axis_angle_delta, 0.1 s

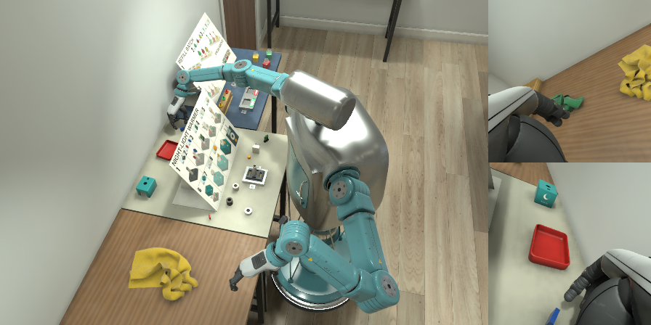R 507 -549 39, -8 19 -98, 91 41 0, 23, tips 15 21 124, 15 73 125, 6 44 74. L 410 402 321, 0 0 -100, -100 0 0, 96, tips 15 12 123, 21 -106 124, 4 -106 125. Base. Camera 508 880 1419, -13 -62 -77, -96 26 -6

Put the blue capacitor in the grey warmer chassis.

right position: -0.1 0.2 -1.0; rotation: 0.25 -0.03 0.97 0.3; gripper: 2.3; thumb: 0.0 0.0 0.0; index: 0.0 0.0 0.0; middle: 0.0 -0.1 0.0
left position: -0.1 0.0 0.0
base: 0.0 0.0 0.0
